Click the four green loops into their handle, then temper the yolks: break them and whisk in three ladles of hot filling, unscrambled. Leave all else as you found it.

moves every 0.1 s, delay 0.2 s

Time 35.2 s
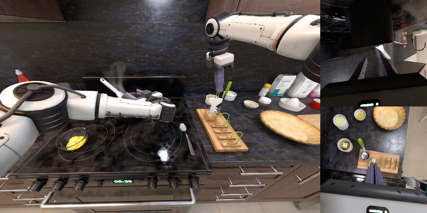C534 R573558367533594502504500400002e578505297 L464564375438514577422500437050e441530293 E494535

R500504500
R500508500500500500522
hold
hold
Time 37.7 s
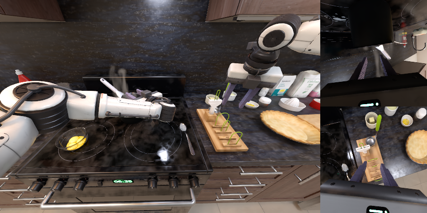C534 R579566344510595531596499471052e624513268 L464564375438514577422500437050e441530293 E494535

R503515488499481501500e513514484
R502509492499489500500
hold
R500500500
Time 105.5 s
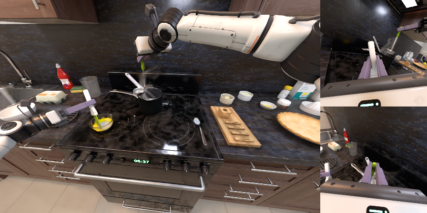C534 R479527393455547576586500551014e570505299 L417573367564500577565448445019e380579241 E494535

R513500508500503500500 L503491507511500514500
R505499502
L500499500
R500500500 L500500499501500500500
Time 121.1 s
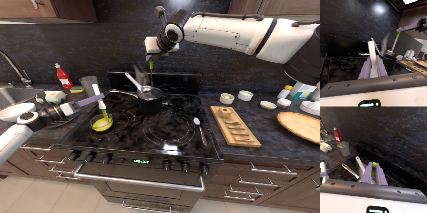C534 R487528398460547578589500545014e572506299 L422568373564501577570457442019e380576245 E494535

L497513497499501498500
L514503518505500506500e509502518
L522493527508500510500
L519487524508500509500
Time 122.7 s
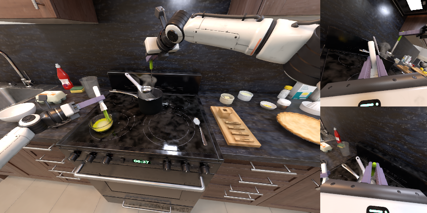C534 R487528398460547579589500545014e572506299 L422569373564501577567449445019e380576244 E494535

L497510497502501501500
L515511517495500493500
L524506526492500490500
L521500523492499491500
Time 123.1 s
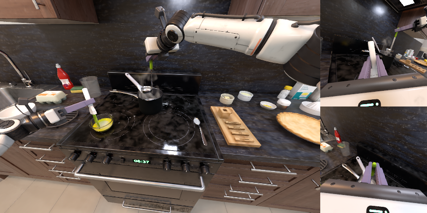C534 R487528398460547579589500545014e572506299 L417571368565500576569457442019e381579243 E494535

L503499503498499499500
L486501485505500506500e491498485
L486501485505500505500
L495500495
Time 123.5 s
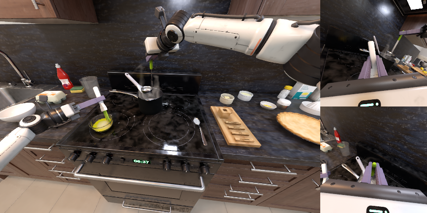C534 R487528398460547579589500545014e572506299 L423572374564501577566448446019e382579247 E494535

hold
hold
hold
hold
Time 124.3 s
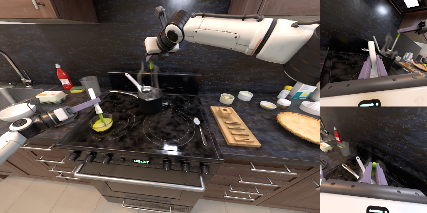C534 R487528398460547579589500545014e572506299 L420572370564500577568453443019e381578244 E494535

hold
hold
hold
R500507500
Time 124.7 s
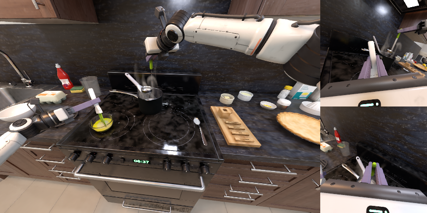C534 R487528398460547579589500545014e572506299 L420572370564500577568453443019e381578244 E494535

R499516499501499499500
R494521494504499496500e500500500
R488523489507500492500e493495499
R483521485509500488500
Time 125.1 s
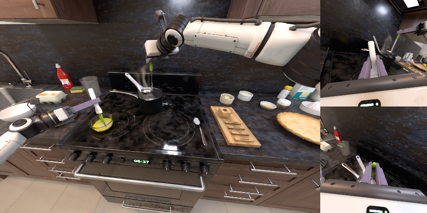C534 R486533398460547579589498546014e573507299 L420572370564500577568453443019e380578244 E494535

R481521484509500487500
R482523484509501488500
R484525485508500489500
R490524490505500493500
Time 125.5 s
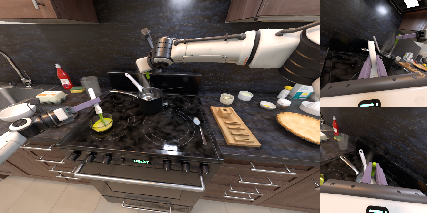C534 R479542391468541585587476544014e565506299 L420572370564500577568453443019e381578244 E494535

R497523497
R500521500e499508503
R501519500e499507503
R500515499e499507503
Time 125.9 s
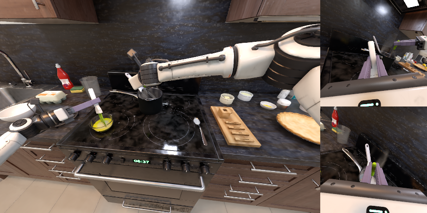C534 R475552388472538588585466542014e562509301 L420572370564500577568453443019e381578244 E494535

R500512500e499506502
R500509500
R500506500
hold
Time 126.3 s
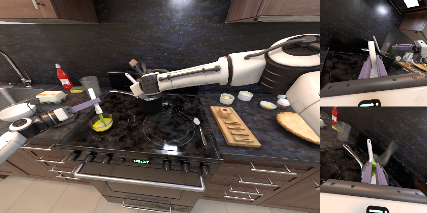C534 R475559388472538588585467542014e562513302 L420572370564500577568453443019e380578244 E494535

hold
hold
hold
hold
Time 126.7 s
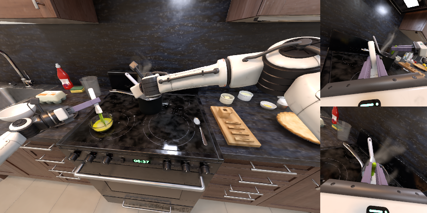C534 R475560388472538588585467542014e562513302 L420572370564500577568453443019e380578244 E494535

R500501500
R501501500
R504501503498500502500
R507501505496500505500
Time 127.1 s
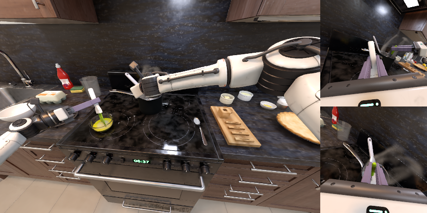C534 R475560388472538588585467542014e562513302 L420572370564500577568453443019e380578244 E494535

R508501506495500506500
R508502506495500506500
R508502506495500506500 L500500500
R507502506495500506500
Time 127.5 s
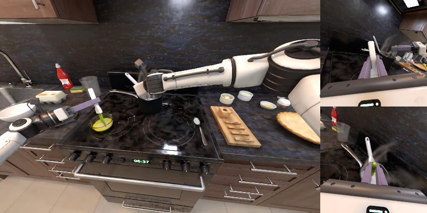C534 R478560390469541586587475543014e566514303 L420572370564500577568453443019e380578244 E494535

R507503506495500506500
R507503506495500506500
R508504506495500506500
R508504506495500506500e508501499
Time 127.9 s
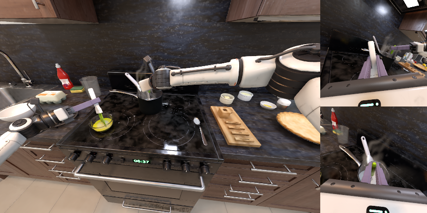C534 R481560393465544583588485545014e570515303 L420572370564500577568453443019e380578244 E494535

R508504507495500505500
R507503506496500505500
R504500504498500503500
R502496501
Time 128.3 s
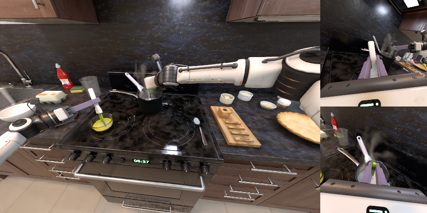C534 R485562396461547579589498546014e574517303 L420572370564500577568453443019e380578244 E494535

R500491500
R500487500500500500500
R500485501
R501484501
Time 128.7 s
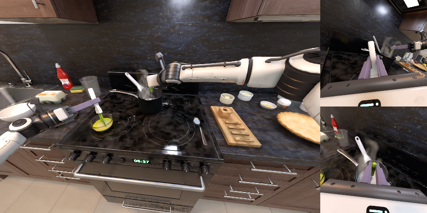C534 R486560396460547578589500546014e575515302 L420572370564500577568453443019e380578244 E494535

R500480500
R500475500e499486495
R500470501e497484495
R501466503e497486495
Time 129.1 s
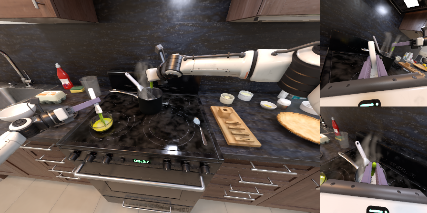C534 R486552396460547578589500546014e574511300 L420572370564500577568453443019e380578244 E494535

R502465503e497488495
R502464503e496489495
R501466502
R500473501
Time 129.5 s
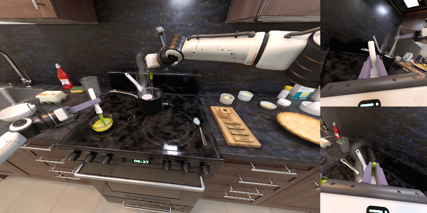C534 R487538398460548578589500546014e573506298 L420572370564500577568453443019e381578244 E494535

R500485500
R500495500501500501500
hold
R500500500500500500500
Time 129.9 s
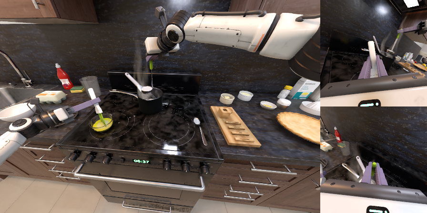C534 R487528398460547578589500546014e572504298 L420572370564500577568453443019e380578244 E494535

hold
R499500499 L499500498
R494499496500499500500 L492499490499500499500
R487498492499498500500 L489498487497500498500
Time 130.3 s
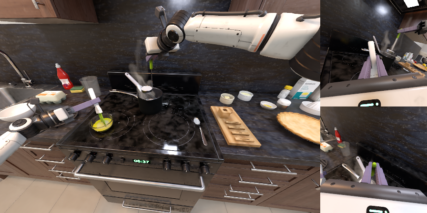C534 R487528398459547578589500546014e572504298 L420572370564500577568453443019e380578243 E494535

R477497485499495500500 L507499508498501498500
R468498479500493500500e491496499 L525499529
R462502476500491500500e488496499 L508496510506500507500
R457504471500489500500e487499501 L481494479509499512500
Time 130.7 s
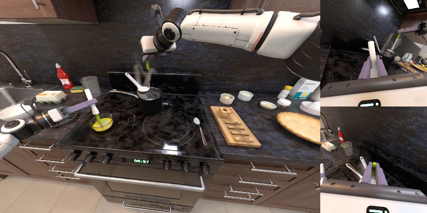C534 R481527394456548576587500549014e570504298 L419572369565501576566450444019e380578243 E494535

R453505467501489500500e486501502 L485503481498499498500
R454508468500489500500e484502502 L506511503487500484500
R458513472499489501500e484504502 L515504517498501496500
R459513472500489501500 L510490515512500514500
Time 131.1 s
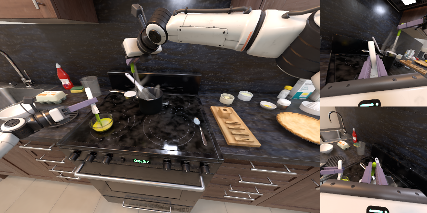C534 R462529382446547569579499562014e564503298 L418571368564501577569456443019e379578242 E494535

R462510472501490500500 L491492491506499508500
R469508476500492500500 L477501472494500493500
R478507484500494500500 L493504491493500492500
R487504491500496500500 L518502520498500498500e509500520
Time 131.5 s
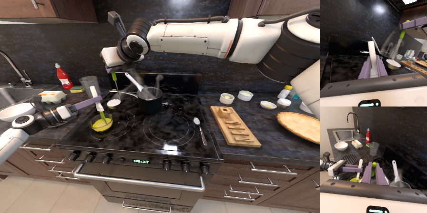C534 R442535368434547559567500575014e555506299 L418571369564501577570456443019e379578240 E494535

R496502497 L520501522e510501521
L507500508e503500508
L499500500501500500500e500499501
Le500499500
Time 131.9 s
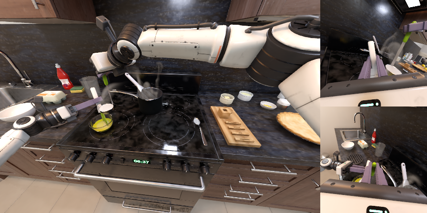C534 R437537364432548555563500578014e553507299 L422572373564501577567451444019e381578246 E494535

L501500500
R500500500
hold
hold
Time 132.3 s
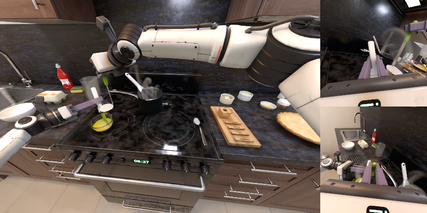C534 R437537364432548555563500578014e553507299 L422572373564500576567452444019e381578246 E494535

R491496492506496495500 L489497489504500506500
R482492483513492490500 L481495480507500508500
R479491478516491489500 L491503488496500495500
R482494479514491490500e487487490 L508512505486500483500
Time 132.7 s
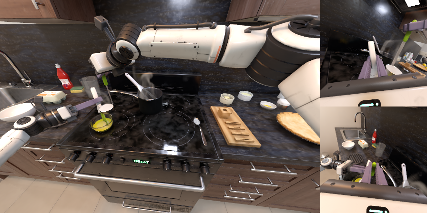C534 R436536363432548555561495579014e552506298 L420572371564501577569456443019e380578244 E494535

R489497486510493493500 L516502517499500498500
R493498490507496495500 L511488515514500517500
R495499491506497496500 L490491490506500508500
R495499492505497497500 L476502470493500491500
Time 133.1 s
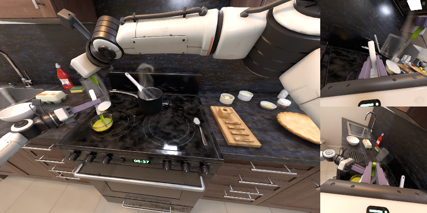C534 R428533354432546557547469582014e546500294 L422572372564500576568454443019e382578246 E494535

R495499492505497497500 L499505498492500490500
R496500492505497497500 L527501532498500497500e515501532
R497501494505497497500 L511496514506500508500e504498512
R496500493505497497500 L480494478510499513500e488497477
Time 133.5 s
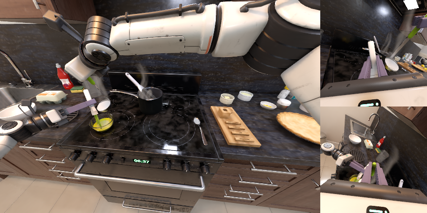C534 R426533351431545557542460581014e545499294 L418572369564501577566449445019e380578242 E494535

R494499488505497497500 L483503479498500497500e491499481
R496500490506497497500 L507513502486501482500
R499502496505498498500 L517504519497500496500
R498501494505497498500 L511489517513499516500
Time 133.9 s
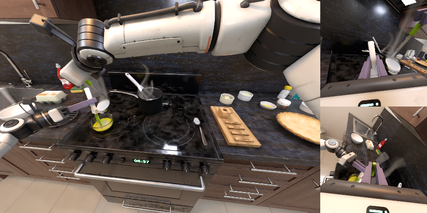C534 R424533347431544558536452580014e544498293 L417571368564501577569455443019e379577242 E494535

R496500490505497497500 L489491490507500509500
R496501490506497497500 L476501470493500492500
R496502491506497497500 L499505497491500489500
R497502492505497498500 L529503532e516502532
